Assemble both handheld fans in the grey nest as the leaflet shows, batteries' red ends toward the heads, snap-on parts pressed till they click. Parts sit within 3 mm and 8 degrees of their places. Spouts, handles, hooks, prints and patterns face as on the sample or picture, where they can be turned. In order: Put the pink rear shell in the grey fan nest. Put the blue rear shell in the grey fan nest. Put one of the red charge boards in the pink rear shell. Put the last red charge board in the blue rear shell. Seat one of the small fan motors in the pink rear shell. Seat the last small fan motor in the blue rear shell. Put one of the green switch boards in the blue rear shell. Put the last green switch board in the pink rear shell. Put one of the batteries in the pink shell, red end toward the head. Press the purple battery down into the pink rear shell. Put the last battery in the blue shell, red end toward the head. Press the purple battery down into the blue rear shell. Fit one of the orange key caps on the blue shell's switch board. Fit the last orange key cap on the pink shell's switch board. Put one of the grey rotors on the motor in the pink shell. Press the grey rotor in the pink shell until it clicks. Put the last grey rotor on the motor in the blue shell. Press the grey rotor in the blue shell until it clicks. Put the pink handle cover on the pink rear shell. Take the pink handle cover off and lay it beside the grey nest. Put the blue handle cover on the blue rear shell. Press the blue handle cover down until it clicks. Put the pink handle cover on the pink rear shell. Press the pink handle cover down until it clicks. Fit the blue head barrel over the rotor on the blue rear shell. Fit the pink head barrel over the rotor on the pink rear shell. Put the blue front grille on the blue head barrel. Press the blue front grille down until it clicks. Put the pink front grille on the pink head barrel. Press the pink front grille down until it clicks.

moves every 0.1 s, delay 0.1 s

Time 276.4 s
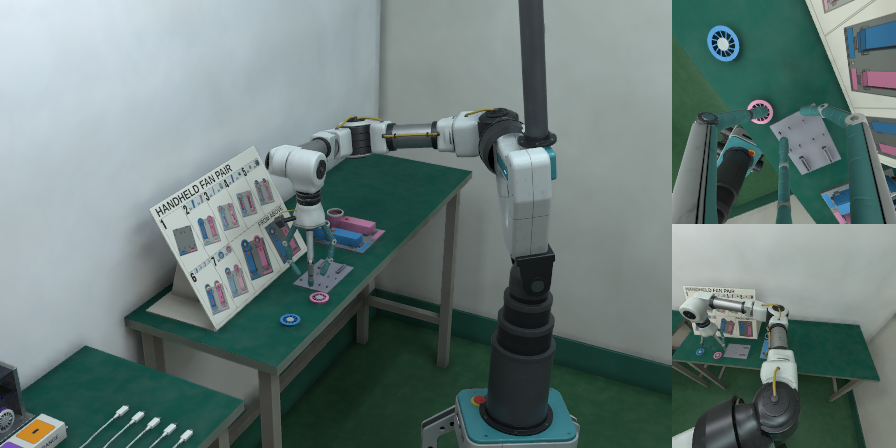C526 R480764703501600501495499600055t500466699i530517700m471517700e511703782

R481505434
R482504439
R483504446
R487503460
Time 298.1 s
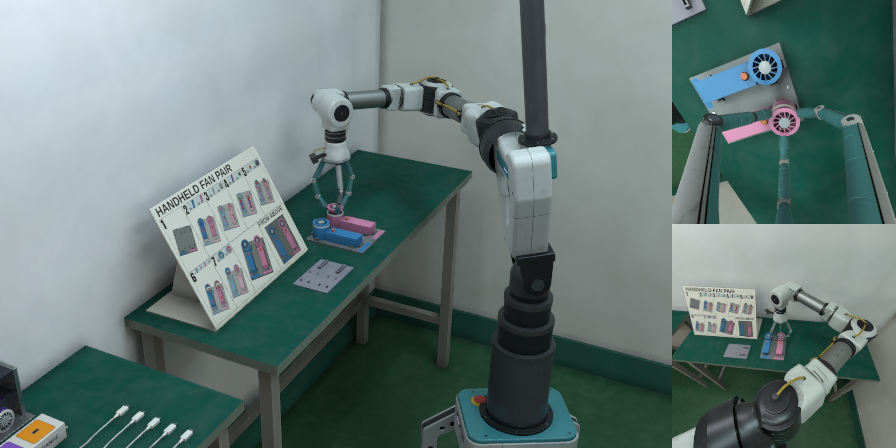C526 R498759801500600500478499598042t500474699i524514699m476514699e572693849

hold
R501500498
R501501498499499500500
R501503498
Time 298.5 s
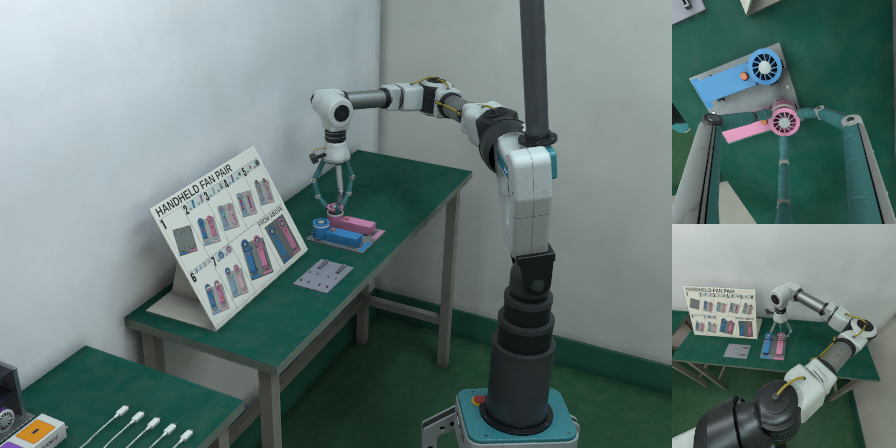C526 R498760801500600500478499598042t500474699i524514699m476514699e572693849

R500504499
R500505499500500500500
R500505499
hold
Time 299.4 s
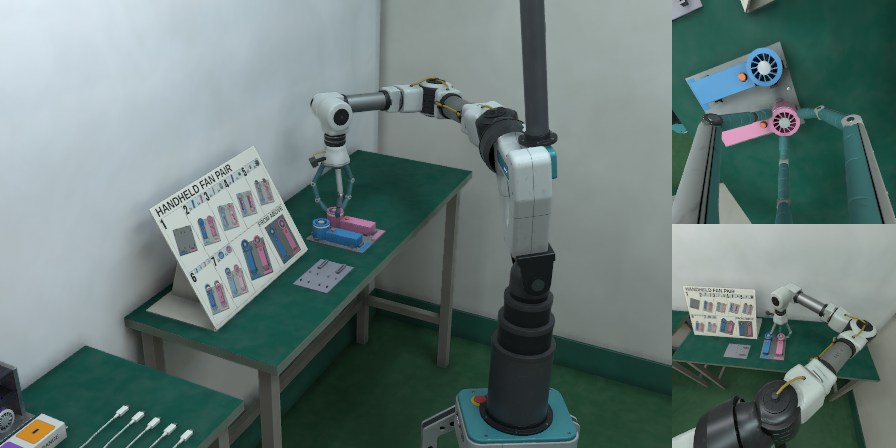C526 R498762801500600500477500597043t500473699i524515699m476514700e572694849

Ri501500500m499500500
Rt500499500i501501500m499501500
Rt500498500i501501499m499501499
Rt500497500i502501500m498501500
Rt500495500i504502500m496502500
R501498499i503501500m497502500
hold
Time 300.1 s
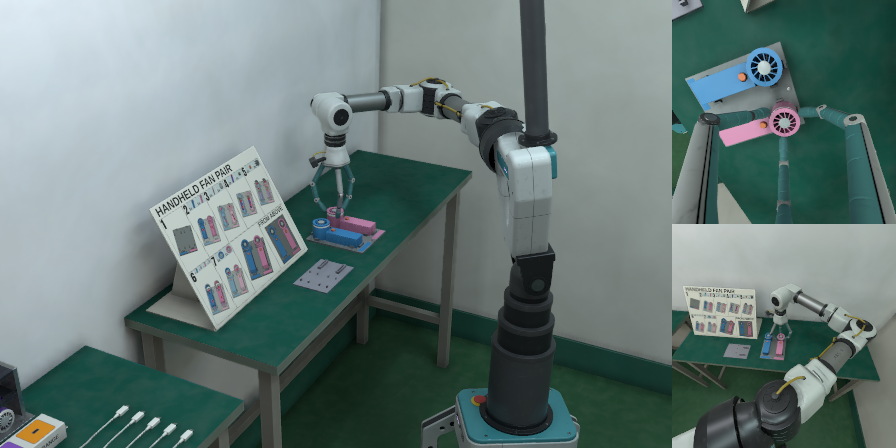C526 R498762801500600500477500597053t500467699i529517699m471516700e572694849

hold
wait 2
R501497499
R501496499
R501493499
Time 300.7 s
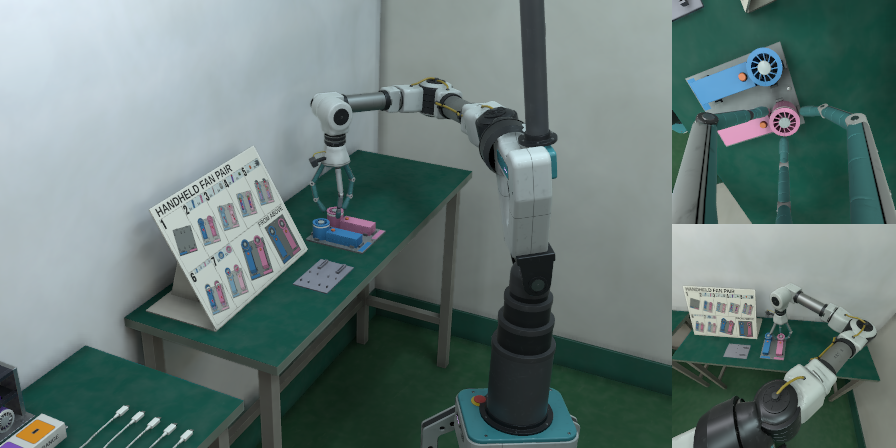C526 R498762801500600500477500597055t500466699i529517699m470517700e572694849

R501491499
R501490499
R501491499
R501493499
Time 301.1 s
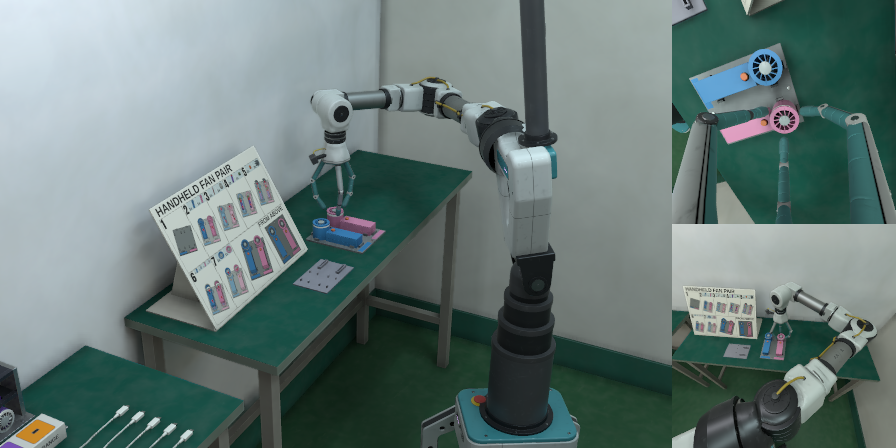C526 R498759801500600500477500597055t500466699i529517699m470517700e572693849

hold
hold
hold
Rt500502500i498499500m503498500
Rt500508500i493496500m507496500
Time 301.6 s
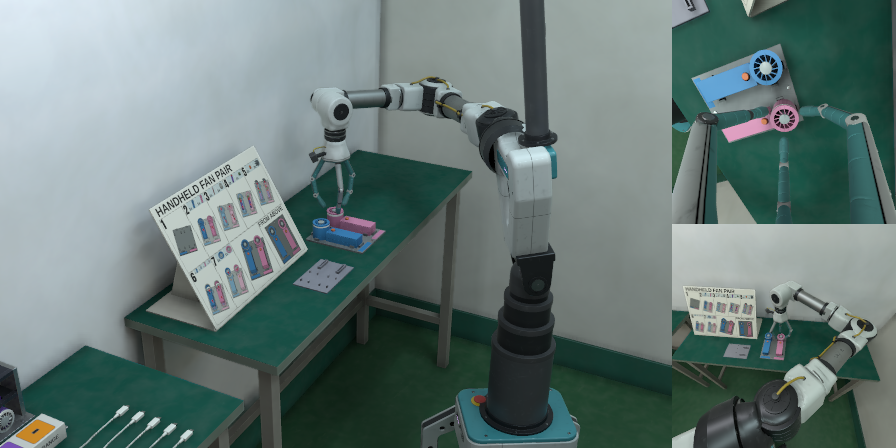C526 R498759801500600500477500597054t500467699i529517699m471517700e572693849

R501499498t500502500i499499500m501499500
Rt500505499i493496498m507496498
Rt500502500i498499500m502499500
R501499499t500504501i497498501m504498501
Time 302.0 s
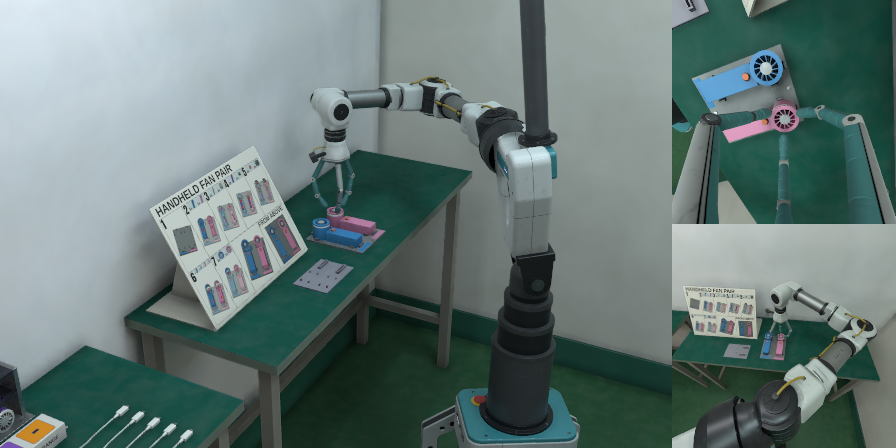C526 R498759800500600500477500597039t500474699i522513698m478513699e572693849

Rt500503501i498499501m503498501
Rt500501500i499500500m501499500
Rt500506498i492496498m508496498
Rt500502500i498499500m501500500
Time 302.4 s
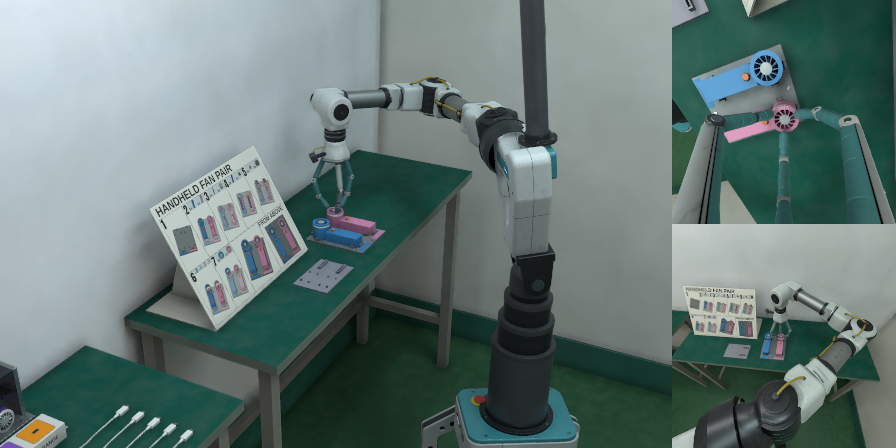C526 R498759800500600500477500597032t500477699i519512699m481511699e572693849

Rt500503500i496498499m504497499
R501499499t500499501i502501501m497501501
hold
R501500499
Rt500499500
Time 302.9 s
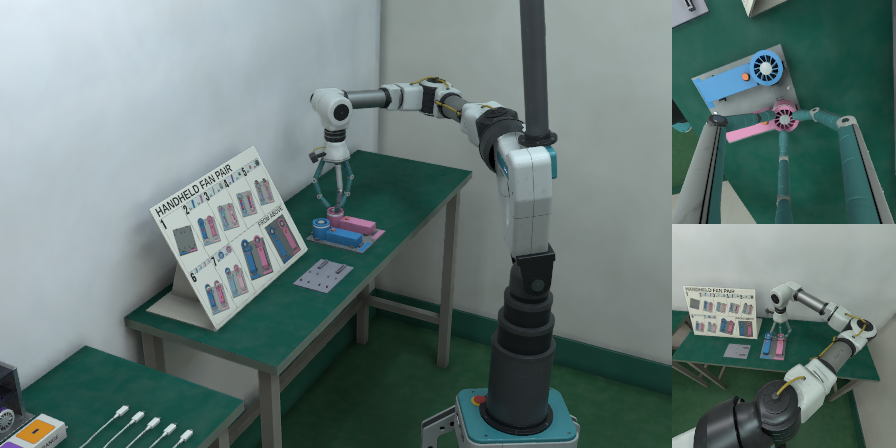C526 R498759801500600500477500597030t500479700i519511699m481511700e572693849

R501500500
R501500500
R501501500
R501503499
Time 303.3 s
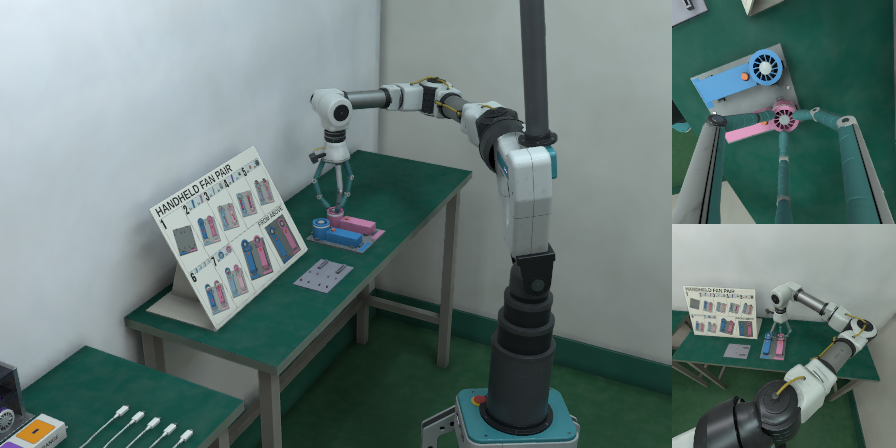C526 R498759801500600500477500597031t500478699i519511699m481511700e572693849

R501504499
R501505499
R501506499
R501508499
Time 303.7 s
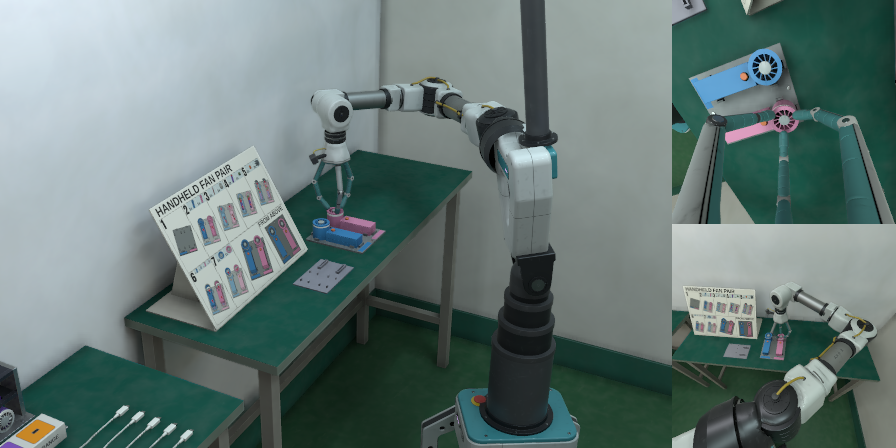C526 R498760801500600500477500597031t500478699i519511699m481511699e572694849

R501509499i501500501m500501500
R501510499m500501501
hold
R501510499t500501500m500501501
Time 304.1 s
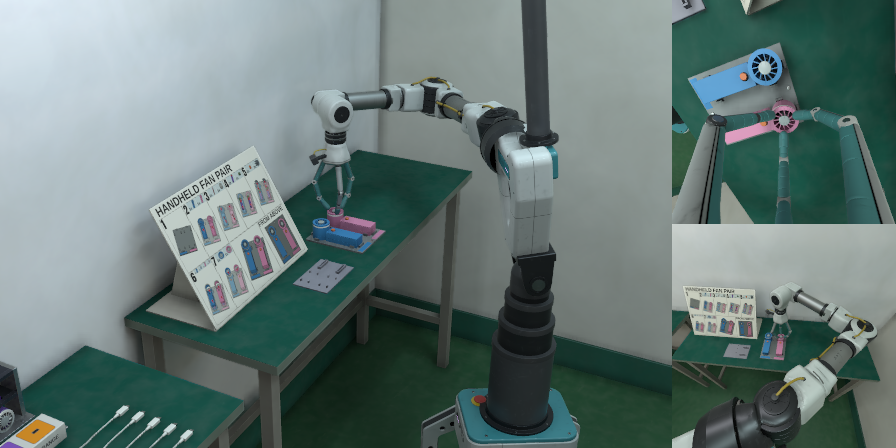C526 R498760801499600500478500597031t500478699i519511699m481511698e572694849

Rt500505499i495497499m505497499
Rt500509498i490494498m510495498
Ri490493498m511494498
Rt500510498i490493498m510494498
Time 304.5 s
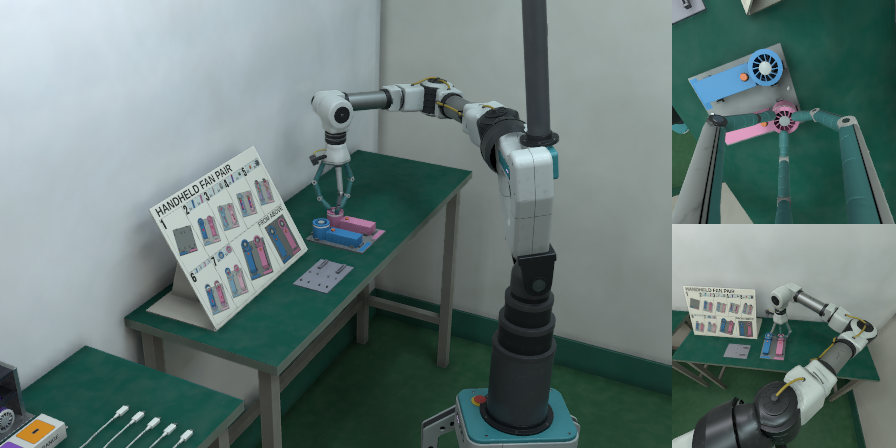C526 R498761800500600500477500597018t500482698i512507697m488507697e572694849

R500505501t500504499i498498499m502498499
R500500502t500491501i511506502m489506502
R500494501t500478502i523513503m477513503
R501487501t500475502i527515503m474515503
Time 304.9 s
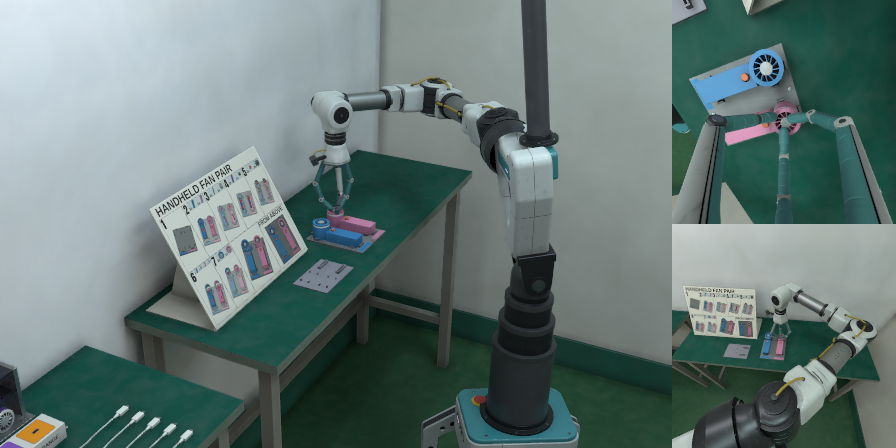C526 R498761801500600499477501597033t500472699i517510697m482510697e572694849

R502482498t500483501i525514503m476514503
R504481494t500494500i510506500m490506500
R508476488i502501500m498501500
R512469481i498499500m502499500
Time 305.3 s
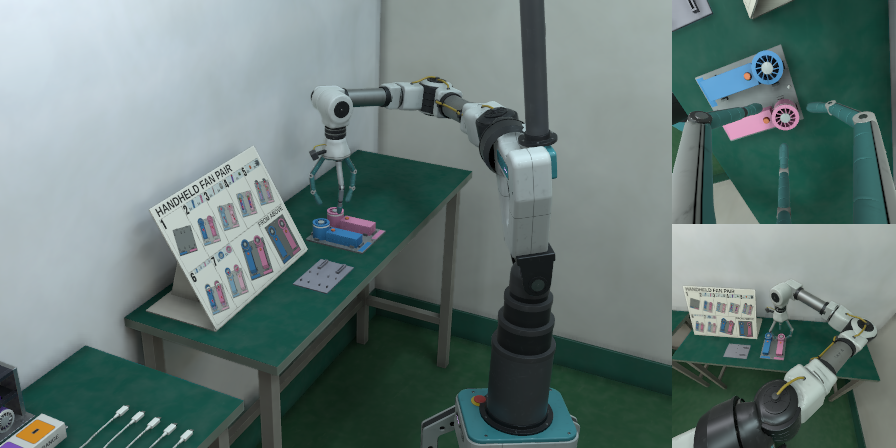C526 R498755800500600500477500597078t500456700i540523699m460523699e572693849

R517459474
R520450468
R521448466e486488495
R520450468
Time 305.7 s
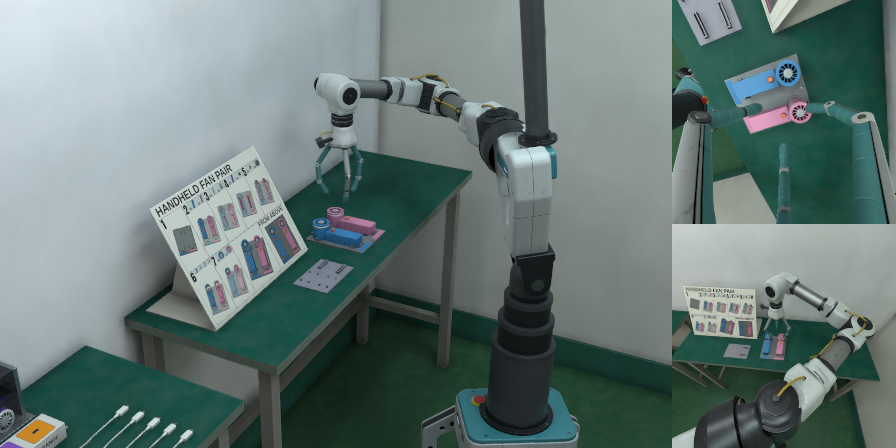C526 R504741790499600500477500597075t500456699i538522700m462522699e568691848

R517459474
R513471482
R508482489
R504490494
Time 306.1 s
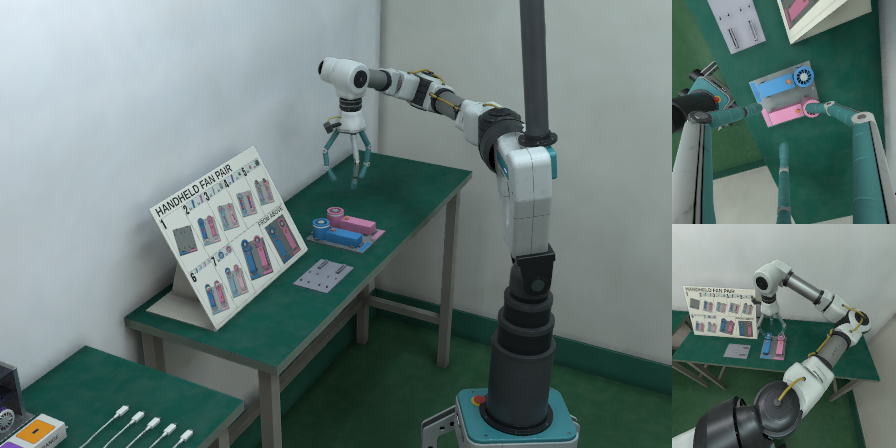C526 R508730784500600500477500597075t500456699i538522700m462522699e564688846

hold
R502496498
hold
hold
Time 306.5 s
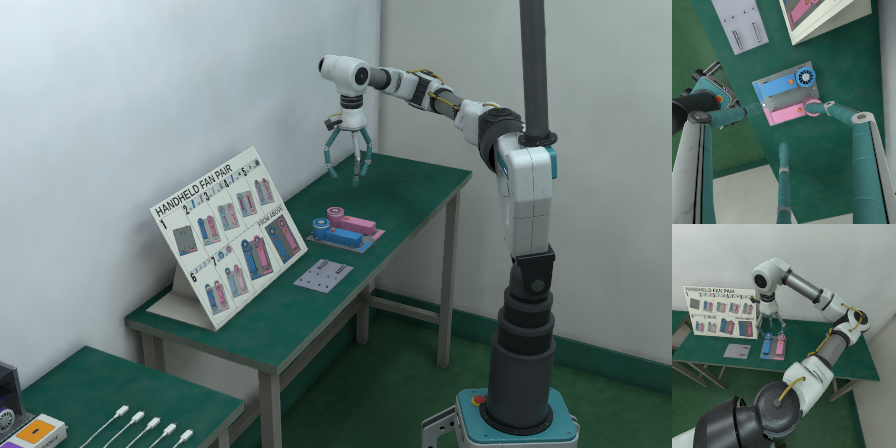C526 R509729783500600500477500597075t500456699i538522700m462522699e563687846

hold
hold
hold
hold
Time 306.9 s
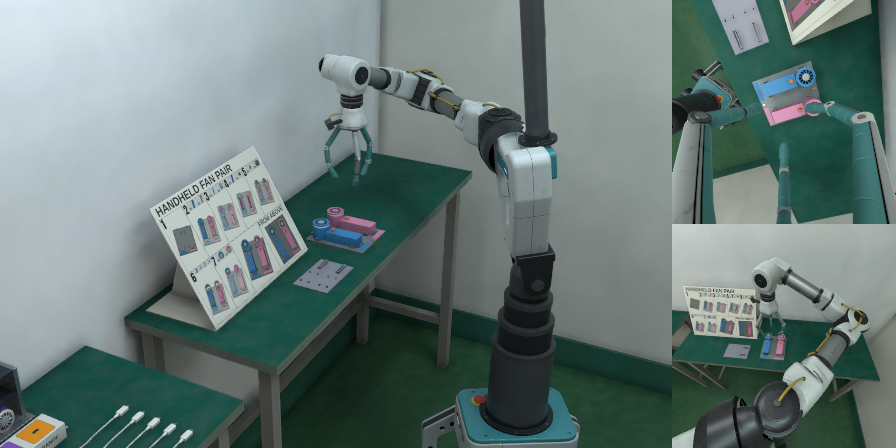C526 R509729783500600500477500597075t500456699i538522700m462522699e563687846

hold
hold
hold
hold
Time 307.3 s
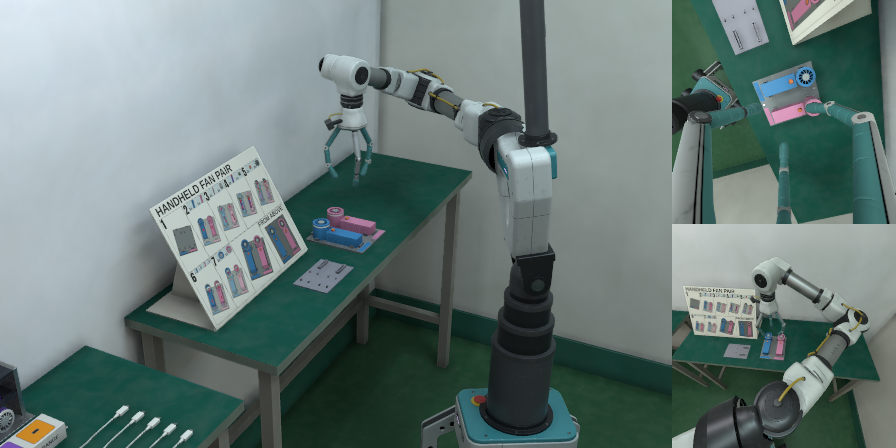C526 R509729783500600500477500597075t500456699i538522700m462522699e563687846

done
